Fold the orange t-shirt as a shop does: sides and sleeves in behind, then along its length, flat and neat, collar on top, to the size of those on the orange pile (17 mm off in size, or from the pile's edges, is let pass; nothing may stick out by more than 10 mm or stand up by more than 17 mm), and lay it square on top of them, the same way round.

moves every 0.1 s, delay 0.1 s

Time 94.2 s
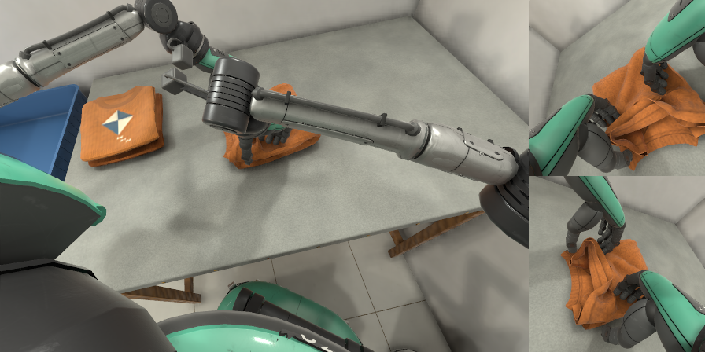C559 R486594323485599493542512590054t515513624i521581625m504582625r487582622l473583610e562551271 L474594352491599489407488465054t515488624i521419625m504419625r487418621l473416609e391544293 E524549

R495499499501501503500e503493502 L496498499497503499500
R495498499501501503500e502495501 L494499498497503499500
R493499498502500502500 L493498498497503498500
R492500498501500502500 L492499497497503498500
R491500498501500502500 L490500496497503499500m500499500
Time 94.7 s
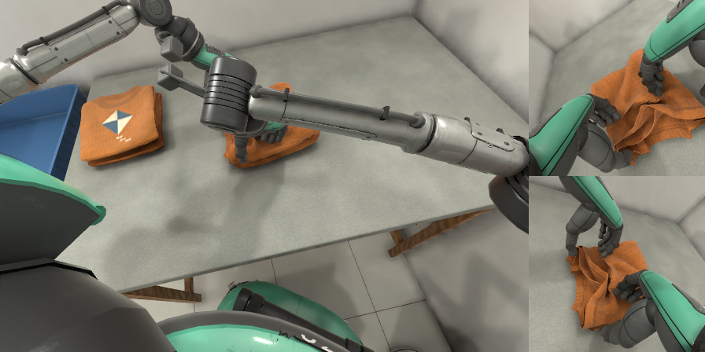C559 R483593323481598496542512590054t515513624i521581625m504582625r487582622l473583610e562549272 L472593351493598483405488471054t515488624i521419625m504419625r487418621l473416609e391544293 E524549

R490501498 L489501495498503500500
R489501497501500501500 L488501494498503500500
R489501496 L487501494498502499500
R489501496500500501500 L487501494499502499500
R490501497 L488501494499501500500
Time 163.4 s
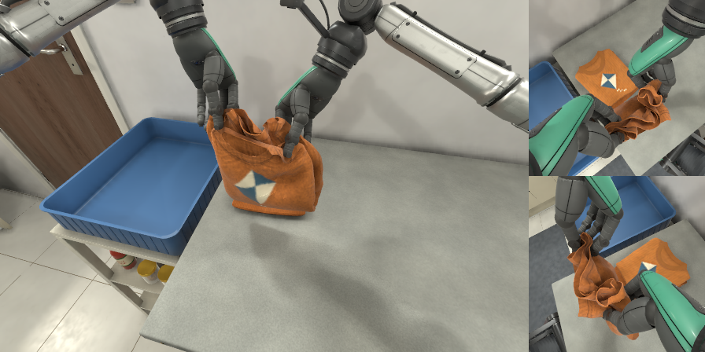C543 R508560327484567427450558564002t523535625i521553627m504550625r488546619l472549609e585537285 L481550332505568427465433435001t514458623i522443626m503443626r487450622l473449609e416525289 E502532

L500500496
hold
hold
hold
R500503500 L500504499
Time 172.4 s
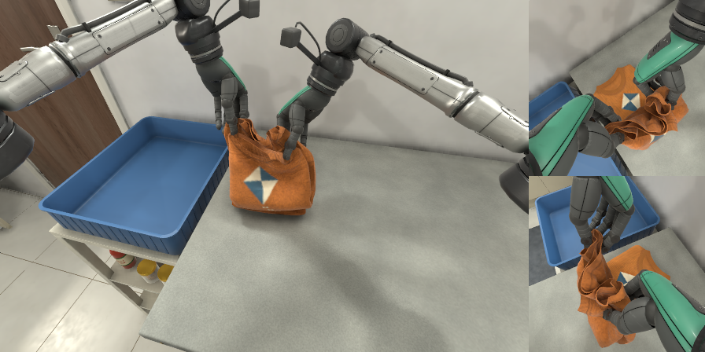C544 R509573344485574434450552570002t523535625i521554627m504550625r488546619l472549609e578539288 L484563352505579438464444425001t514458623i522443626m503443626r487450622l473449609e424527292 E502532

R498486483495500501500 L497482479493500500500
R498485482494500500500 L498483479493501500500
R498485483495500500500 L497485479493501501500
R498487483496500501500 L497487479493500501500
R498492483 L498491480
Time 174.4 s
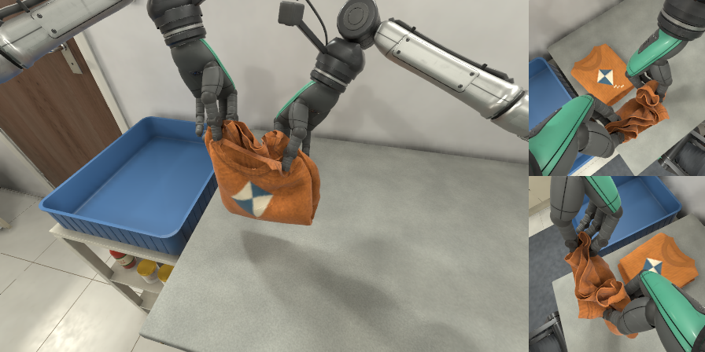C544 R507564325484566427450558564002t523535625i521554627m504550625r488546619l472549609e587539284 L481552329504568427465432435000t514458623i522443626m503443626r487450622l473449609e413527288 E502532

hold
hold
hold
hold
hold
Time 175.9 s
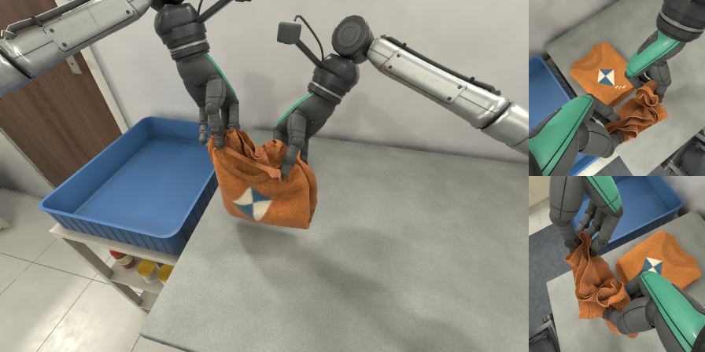C544 R507571327484566427449558564002t523535625i521554627m504550625r488546619l472549609e586542285 L481559331504568427465432435000t514458623i522443626m503443626r487450622l473449609e414530289 E502532

R501510509 L501510510
R501506511501500499500 L502507513503500499500
R502503513502500499500 L502505515504500499500
R502502513503500500500 L501504517504500500500
R502503513504500500500 L502505518504500500500
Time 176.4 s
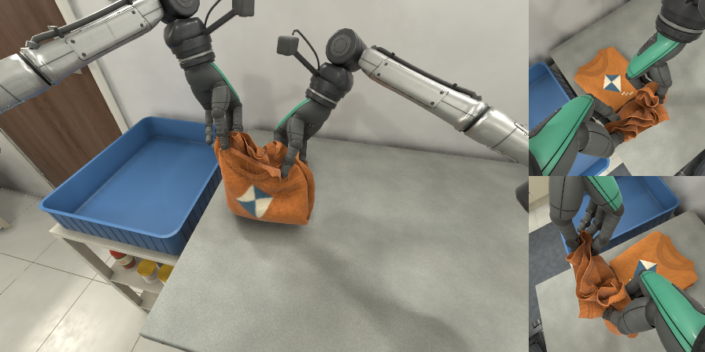C544 R508575334484567428450558564002t523535625i521554627m504550625r488546619l472549609e582542286 L482563339505571430464436432000t514458623i522443626m503443626r487450622l473449609e419530290 E502532

R502504512504500500500 L502506517505500500500
R501505511504500499500 L502508516505500500500
R501505511504500499500 L502509516505500499500
R501506511505500499500 L502511516505500499500
R502506510505500500500 L502511515506500499500
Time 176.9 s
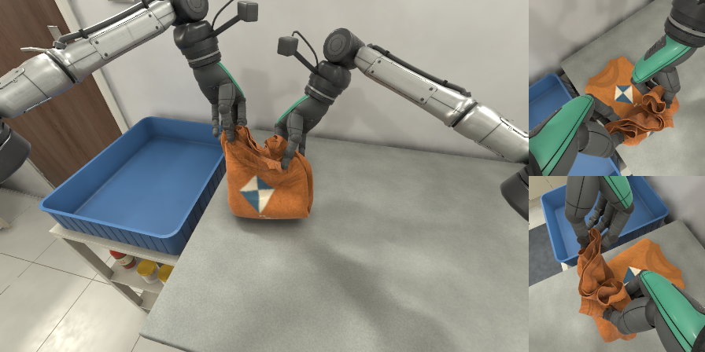C544 R509577342485572433450553568002t523535625i521554627m504550625r488546619l472549609e578542288 L483567350505577436464442427000t514458623i522443626m503443626r487450622l473449609e425531293 E502532

R502507509505500500500 L502510513506499500500
R502507509504500499500 L502510512506500500500
R502507509504500499500 L501510512507500499500
R502506509505500500500 L501510511507500499500
R501507508505500500500 L501509510507500499500
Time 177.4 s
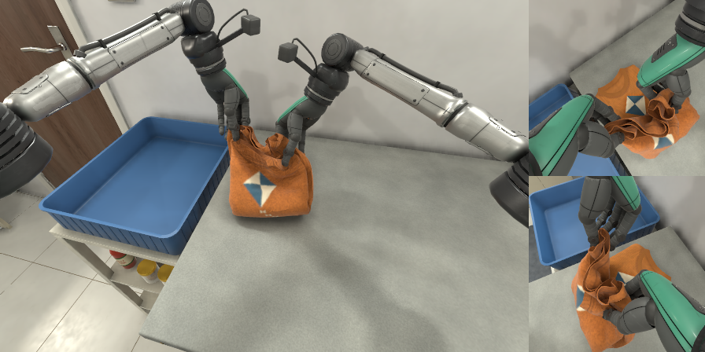C544 R509581349486578439450548572002t523535625i521554627m504550625r488546619l472549609e576542288 L484573359506583445463450421000t514458623i522443626m503443626r487450622l473449609e428532293 E502532

R502507507504501499500 L501510509506500499500
R502506506504500499500 L501510508506499500500
R502506506504500500500 L501510507506499500500e514502504
R502506505504500500500e488498504 L501510506505500499500e514501503
R502505505503500499500 L500509506505500499500e514504503
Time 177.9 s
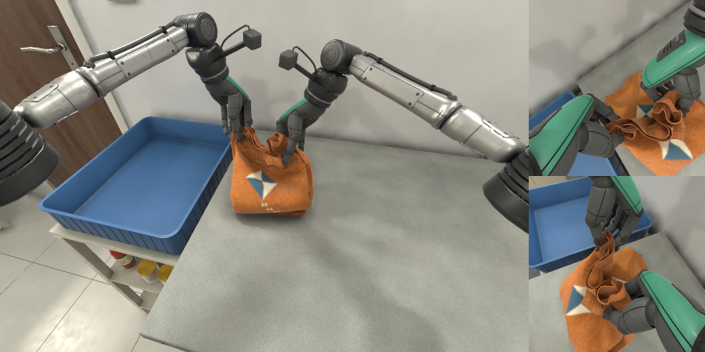C544 R510584354486582445451543576002t523535625i521554627m504550625r488546619l472549609e575542288 L485578366507588454463459417000t514458623i522443626m503443626r487450622l473449609e428533293 E502532

R502503504503500499500 L501508504504500500500
R501505503503500500500 L501508503504500500500
R501504502 L500507502504500500500
R501503501502500500500 L500506501503500500500
L500503499
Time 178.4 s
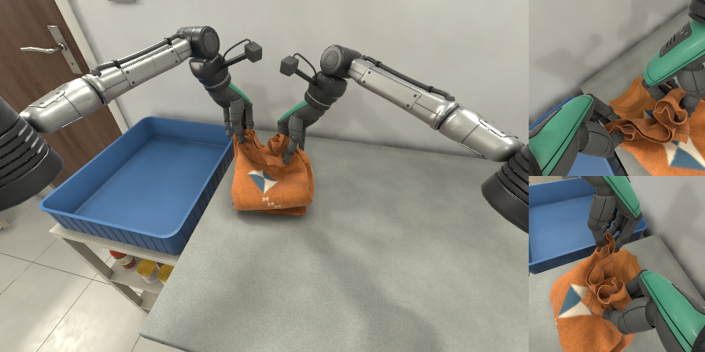C544 R511586357486584448451539577002t523535625i521554627m504550625r488546620l472549609e574542289 L486582370507591460463465414000t514458623i522443626m503442626r487450622l473449609e428535293 E502532

hold
hold
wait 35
R501501499 L500502499501500500500
R501502501 L500504501
R501504502501500500500 L500506503502500499500
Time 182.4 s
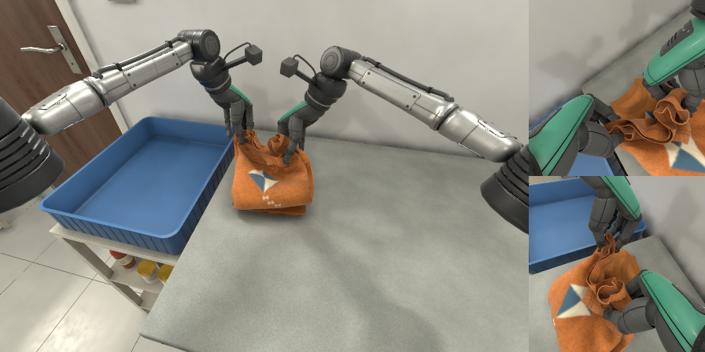C544 R511587358486585449451539578002t523535625i521554627m504550625r488546620l472549609e574542289 L486583371507592461463466414000t514458623i522443626m503442626r487450622l473449609e430536294 E502532

R501505503 L500507504503500499500
R502505504 L501508504503500500500
R502505504501500500500 L501508504503500500500
R502506504502500499500 L500508504504500500500
R502507503 L499508504504499500500
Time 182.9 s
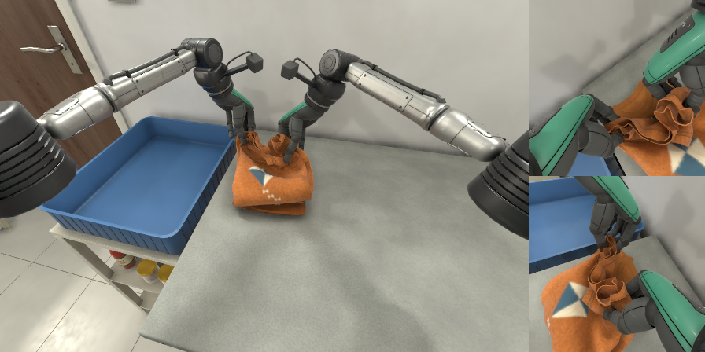C544 R512589362486586450451538578002t523535625i521554627m504550625r488546619l472549609e570543290 L487587375508593464462470413000t514458623i522443626m503442626r487450622l473449609e432538294 E502532

R501506503501500500500 L500508504503499500500
R502505502501500500500 L500508503503500500500
R502504501 L500506501503500500500
R501504499501500500500 L499504499503500500500
L499502498
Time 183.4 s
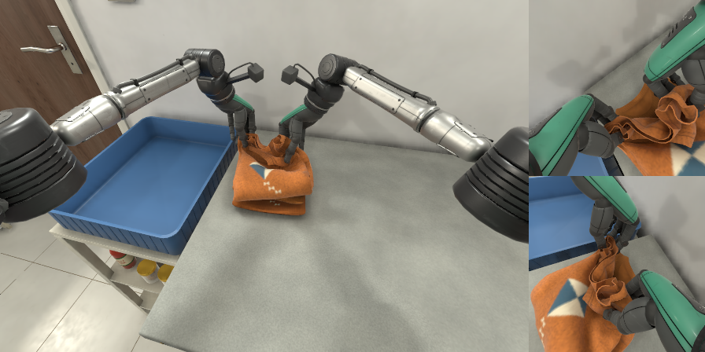C544 R512592365487586451451537579002t523535625i521554627m504550625r488546619l472549609e567543290 L487591378508595469463474411000t514458623i522443626m503442626r487450622l473449609e433539294 E502532

hold
R501500496
hold
hold
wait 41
R499500499503501500500t499544475i497471485m501488493r500500499l500501500 L501501499501500499500t507464478i498525488m501514492l499499500
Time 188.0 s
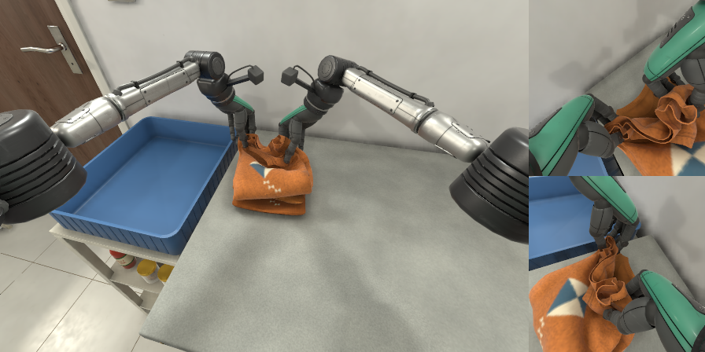C544 R512593365487587452451537579002t523535625i521554627m504550625r488546619l472549609e567543290 L487591379508595470462475411000t514458623i522443626m503442626r487450622l473449609e433540294 E502532

R498499503505501501500t496528488i498486494m501499497r499508502l498507501 L503502502502500498500t504480490i498513494m501506496r500493500l499494500
R498499505506500501500t493502498i500505499m499513500r499519503l499517501 L504502504503499497500t502505500i500496499m501494499r500486500l499484501
R498499505506500501500t492488500i500514499m497518500r499522502l500519500 L503501504503499498500t502518502i501488500m501488499r500481501l500482500
R499500504505501501500t492485500i501517499m498516499l501513500 L502501502503500498500t502521502i501487500m501489499r501487500
R501500504505501500500t494485500i501513498m499510499r500508500l501508499 L502500502504500499500t500517501i500490500r500492499l501493499
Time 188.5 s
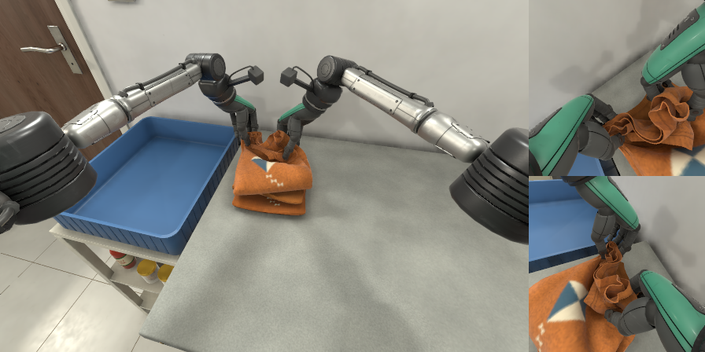C544 R511592370485590459451529582018t517531624i521564626m504565626r487565622l471567610e567544290 L489592383512596473462479410018t515468624i521435625m504434625r487434622l472433610e437540295 E502532

R503500504506500500500t498494500i500505499m500503500l501504500 L502500501504500499500t500506500i500497500m500498500r500497499
R504499504506500500500t500499500i500499499 L501500501504500499500t499500500
R504499504506500500500t501505500i500501500m500501500r500499500l501500500 L500500501505500499500t500498500i500501500l500499500
R504499504506500499500t502512499i500498500m500499500r500498500l500498500 L501500501505500500500
R505500504506500499500t502519496i500494499m500497499 L500499501505500500500
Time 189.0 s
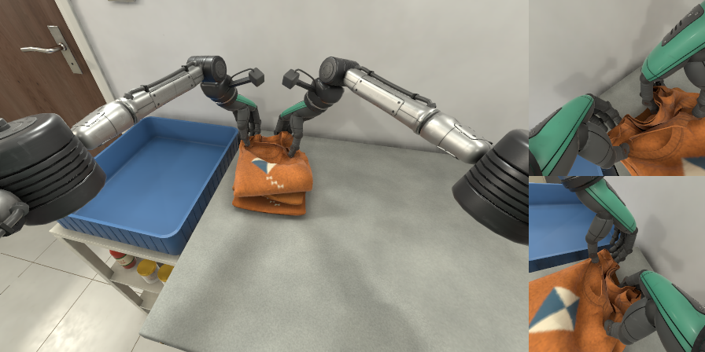C544 R512592375485594469451521585033t515524624i521572625m504571625r487570622l473572609e568544290 L490592387514597480462487409032t515477624i521430625m504430625r487429621l472428609e438541295 E502532

R506500503505500499500t502521494i499490499m500495499 L500499500505500500500
R505500501t501512496i500493499m500496499r500498500l500498500
R502500498502500500500t500501500i500498500r500497500l500497500
Rt499494503r500496500l500496500
Rt499493503i500502501m500500501
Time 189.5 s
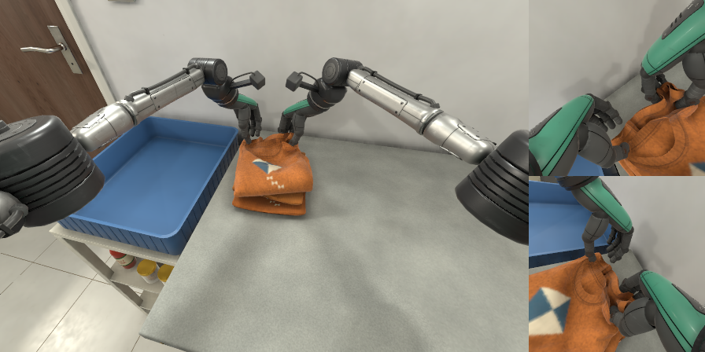C544 R514592377486596475451516586008t517542620i521564624m504567624r487566622l472568609e569544290 L490592389513598485462491408031t515476624i521430625m504430625r487429621l472428609e438541295 E502532

Rt499494503i500502501r500498500l500498500
Rt499495502r500498500l500498500
Rm500499500
Rr500498500l500498500
hold
Rm500499500
Rt500499500
hold
hold
hold
Rt500499500i500501500
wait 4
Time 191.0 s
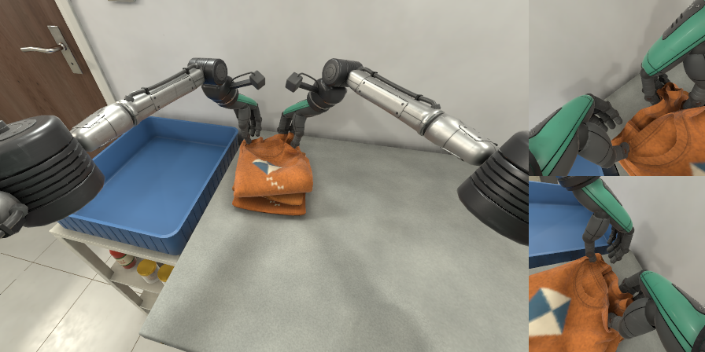C544 R514592377486596475451516586018t515533624i521567625m504565625r487562622l472564609e569544290 L490592389513598485462491408031t515476624i521430625m504430625r487429621l472428609e437541295 E502532

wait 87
Re483504503
Re481508502
Re480509502
R500501496 L500499495
R501501500502501499500t500495501i500503501m500503501r500504500l500504500e481502503 L500500497503499500500
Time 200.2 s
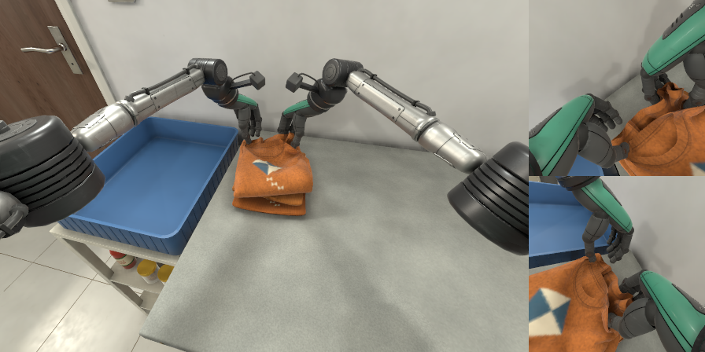C544 R514593378486596475451516586018t515533624i521567625m504565625r487562622l472564609e568548290 L490593389513598485462491408031t515476624i521430625m504430625r487429621l472428609e438541295 E502532

R502499505504501499500t500489501i500506501m500508501r500511500l500511500 L500500498505499500500
R502500506505500500500t500486500i500508500m500510500l500512500 L499500498505500499500
R502499506506500500500t500489500r500511500l501511500 L500499499505500499500
R503500506506501499500 L500500499505500500500
R503500506506501499500 L501500499504500500500
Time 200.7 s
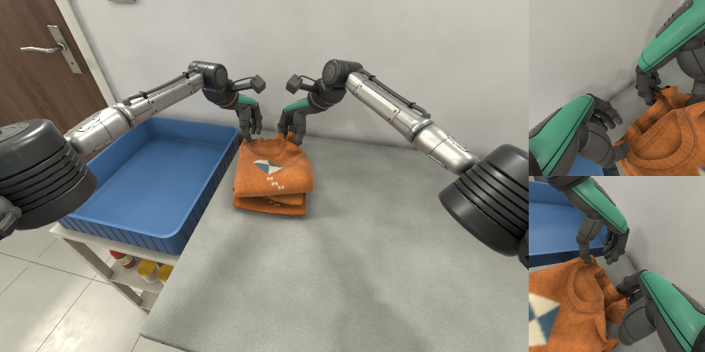C544 R515593383487598483453509588042t515519624i521575625m504575625r487576622l473578610e566548290 L491593391514599494462499407031t515476624i521430625m504430625r487429621l472428609e435542294 E502532

R503500506505501499500m500501500 L501501500504500499500
R504501506505501500500 L500501501504500499500
R504501506505501500500 L500501501504500500500
R504501506505500499500 L501500501503500500500
R505500505505500499500 L502500501503500500500
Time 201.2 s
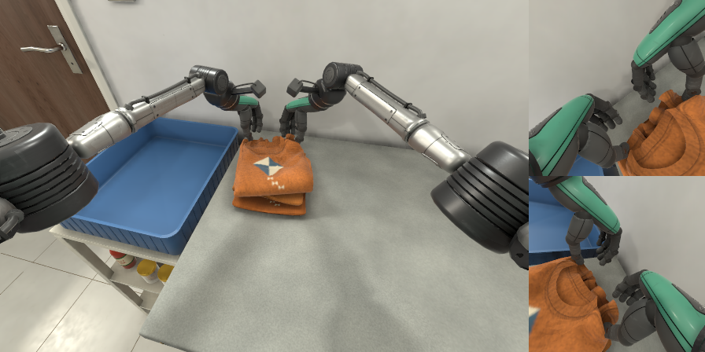C544 R517593390488599492453502588044t516517624i521576625m504576625r487577622l473579610e562547290 L492593394515599500462505408031t515476624i521430625m504430625r487429621l472428609e436543294 E502532

R506500504506501500500 L501500501503500500500
R506500504505501500500t499500500 L501500501503500500500
R506502501504500500500 L501500500503500499500
R503501495 L499500498
hold
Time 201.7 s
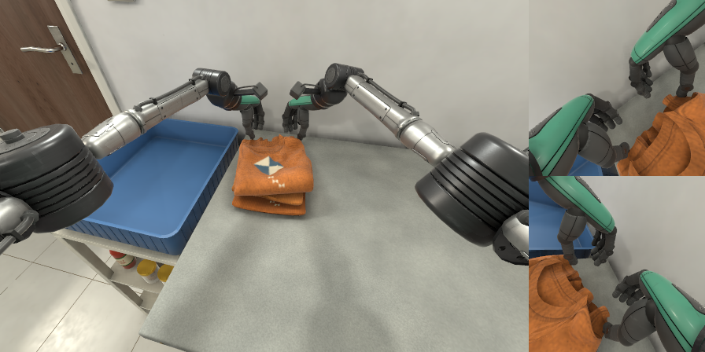C544 R519594395488599498454496588044t515517624i521576625m504576625r487577622l473579610e558546291 L492594398516599504462510408031t515476624i521430625m504430625r487429621l472428609e440544294 E502532

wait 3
L499499493
hold
hold
R501493491501501500500 L499495493500500501500
R502488492 L498490493
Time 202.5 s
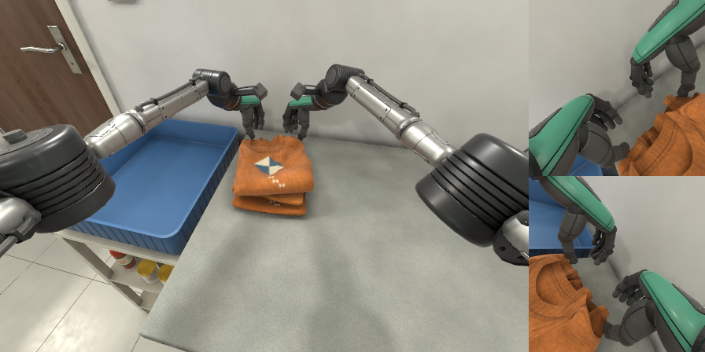C544 R519594396488599499454496589044t515517624i521576625m504576625r487577622l473579610e559546291 L492594398516599504462510408031t515476624i521430625m504430625r487429621l472428609e440544294 E502532

R502483491501500499500 L498486492500499501500
R501482490501500499500 L497486491500499501500
R500481489502501499500 L497485491500500502500
R501482489 L497486490499500502500
R501486489 L498488489e508492502
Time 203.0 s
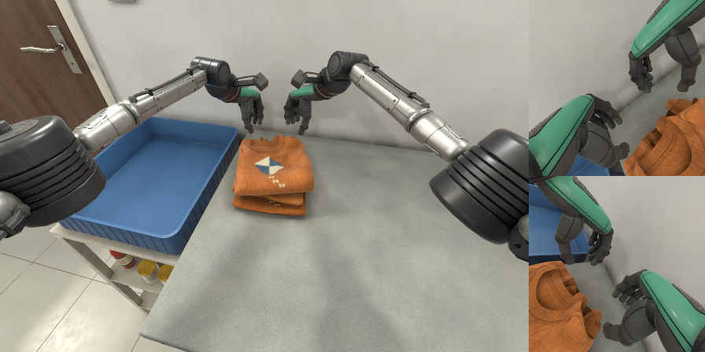C544 R520585395490599501455494589044t515517624i521576625m504576625r487577622l473579610e565545291 L492587397513599503462508408031t515476624i521430625m504430625r487429621l472428609e437540295 E502532

R499490490 L498492489499500501500e508494501
R499495491500500499500
L499499493
hold
hold
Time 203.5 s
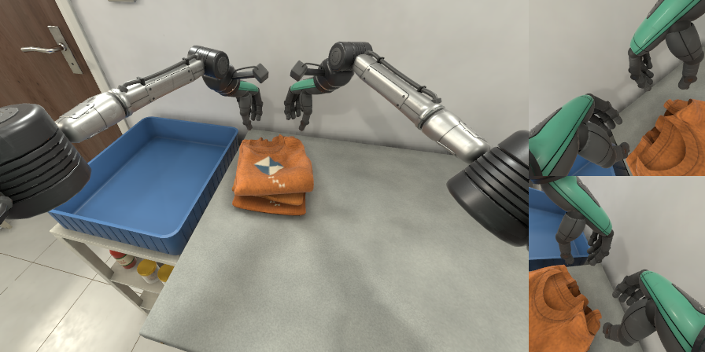C544 R520582393491600501455495589044t515517624i521576625m504576625r487577622l473579610e567545290 L491584395512599502462506408031t515476624i521430625m504430625r487429621l472428609e435538294 E502532

hold
hold
R500499496
hold
R500499495
hold
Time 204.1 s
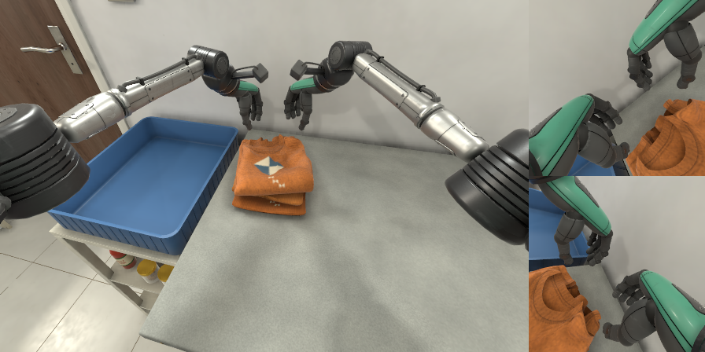C544 R519582393490600501455495589044t515517624i521576625m504576625r487577622l473579610e566544290 L491584395512599502462506408031t515476624i521430625m504430625r487429621l472428609e435538294 E502532

hold
R498498488500498500500t500503500i500497500m500497500r500497500l500499500 L498499488499501501500t500498500i500503500m500503500r500502500l500503500
R495497481499496499500t500505500i500495500m500495500r500495500l500497500 L496498481498502502500t500496500i500505500m500505500r500505500l500505500
R494496476498495498500t500505500m500495500r500495500 L495497476498502502500l500505500
R493497474498495498500t500505500i500495500m500495500r500494500l500497500 L495497475498503502500t500497500i500505500m500505500r500505500l500505500
R495498477498495498500t500504500i500495500m500495500r500494500l500497500 L495498477498502502500t500497500i500505500m500505500r500505500l500505500
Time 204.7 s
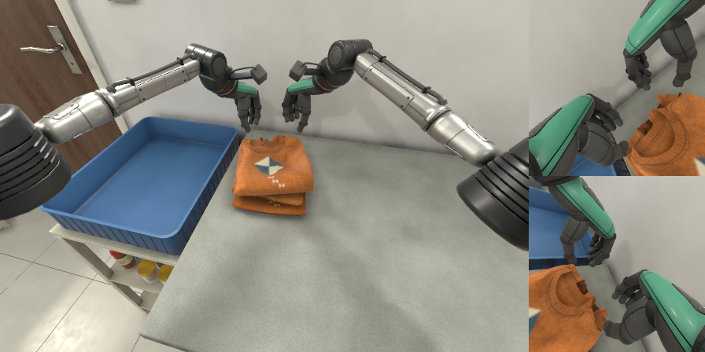C544 R517581386493600499450497586035t515522624i521571625m504571625r487572622l473576610e572547289 L490584388509600499459503409023t515473624i521435625m504434625r487434621l472432609e426538293 E502532

R496500481498496499500t500504500i500495500m500495500r500494500l500497500 L497499482498502501500t500497500i500505500m500505500r500505500l500505500
R497503486t500504500i500495500m500495500r500494500l500496500 L498503487t500497500i500505500m500505500r500505500l500505500
R499508491t500505500i500495500m500495500r500494500 L499507491t500497500i500505500m500505500r500505500l500505500
R499513493t500505500i500495500m500495500r500494500l500496500 L499511494t500496500i500505500m500505500r500505500l500505500
R500518494t500505500i500495500m500495500r500494500l500496500 L500514495i500505500m500505500r500505500l500506500
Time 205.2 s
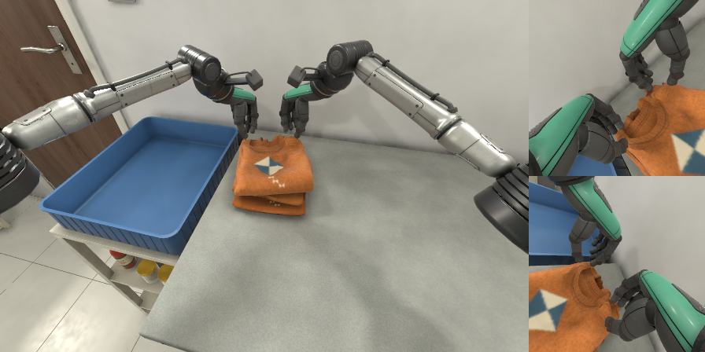C544 R516582379494600497446499584020t515528625i521563625m504564625r487562622l473571610e576550287 L488585381508600497457501410012t515469624i521442626m504442625r487442621l472440609e421539291 E502532

R501521495t500505500i500495500m500495500r500494500l500495500 L499516495t500496500i500506500m500505500r500505500l500506500
R500520496t500505500i500495500m500495500r500494500l500495500 L499515496t500496500i500505500m500505500r500505500e510506503
R500518496t500505500i500495500m500495500r500494500l500495500 L499514497t500496501
R501514497t500505500i500495500m500495500r500494499l500494500 L500511497t499496500i500504499m500504500r500504500l501502500
R502509497t500505500i500494500m500495500r500494499l500494500 L500507497t499495500i500505499m500505500r500505500l501504500
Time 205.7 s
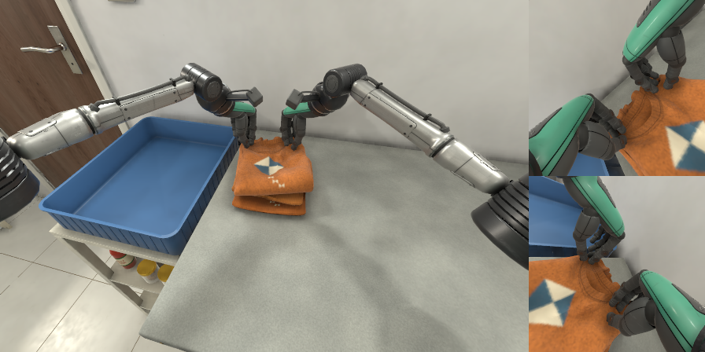C544 R516592378494600496446500584005t515535625i521556626m504556625r487553622l473563610e577554286 L488593380508600497457500410000t516463625i521449626m504449625r487449622l472447609e420541291 E502532

R504503498t500505500i500494500m500495500r500494500l500494500 Lt500494500
R505501498t500506500i500494499m500494500l500494500 Lt500494500
R506501498t500506500i500494499m500494500l500494500 Lt500492499
R507501497t500507499l500494500
R507501497t500506499i500498500m501498499l501494499 Lt503479492i498510496m501505497
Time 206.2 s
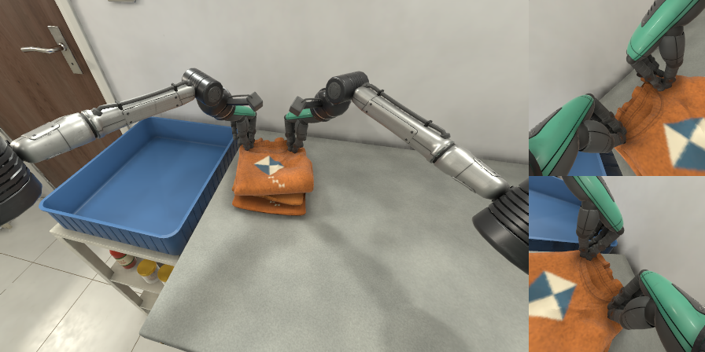C544 R518594378494600497446500584000t515540626i521549625m503550627r487547622l472554610e578555285 L488594380508600496457500410000t514460626i522452625m504453626r487453622l473451609e420541291 E502532

R506501498t502521491i498490496m501493496 Lt505464481i497519491m501510494
R504500498t504536481i497480491m501489493 Lt508454471i496525486m501513492
R503500498t507545470i497474486m502484491 Lt508457472
Rt508544471m503486491
Rt508542473
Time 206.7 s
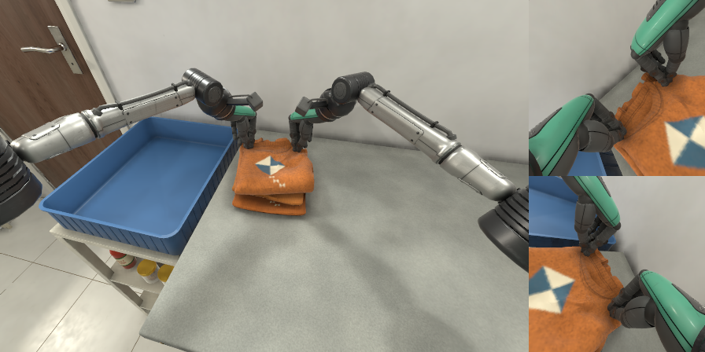C544 R520594378494600496446500584000t513545624i521548625m502549626r487547622l473549609e579555285 L488594380508600496457500410000t514454623i522452625m505453626r487453622l473451609e420541291 E502532

R500500497m503485491 Lt508461474
hold
hold
hold
hold
hold
hold
hold
hold
hold
hold
hold
hold
Ri496475486
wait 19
R500501498 L500502497
R501503498 L500503497
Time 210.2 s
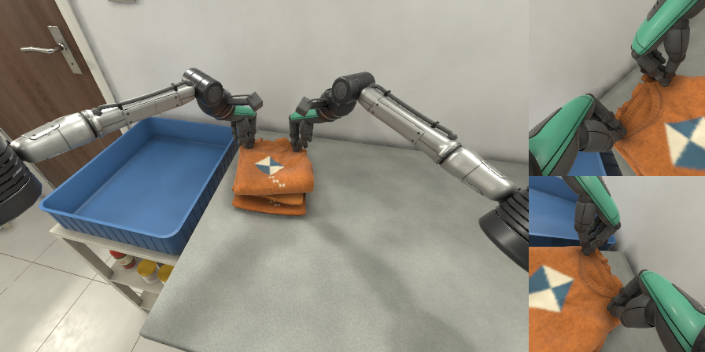C544 R520594378494600496446500584000t514547623i522548625m504551627r487547622l473549609e579555285 L488594380508600497457500410000t513453623i522452625m504452626r487453622l473451609e420541291 E502532

R502504498 L500505497
R503504498 L500505498
R502504498 L500505498
R502504498 L499504498
hold
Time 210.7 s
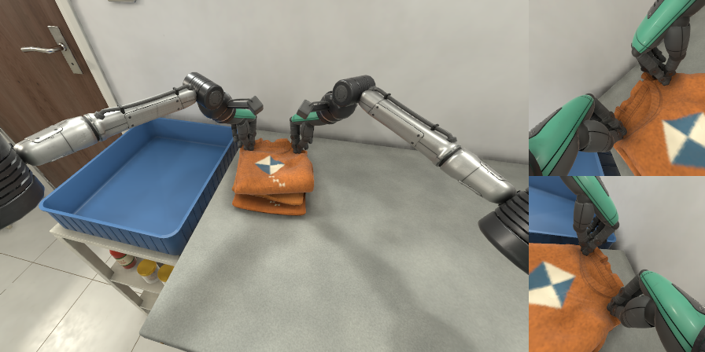C544 R521596378494600496446500584000t514547623i522548625m504551627r487547622l473549609e579556284 L488596380508600497457500410000t513453623i522452625m504453626r487453622l473451609e421542291 E502532

hold
L500501497
hold
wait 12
R500495498 L500495498
R500488497 L500488497
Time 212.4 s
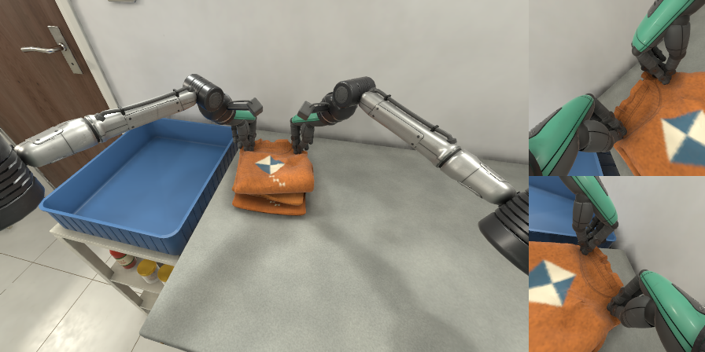C544 R521596378494600496446500584000t514547623i522548625m504551627r487547622l473549609e579556284 L488596380508600496457500410000t513453623i522452625m504452626r487453622l473451609e421542291 E502532

R500483497e492489506 L500483497
R500481496 L500481496
R500480495 L500480495
R499481493499500500500 L500481494499499500500
R498482489496501501500 L499481490496499500500
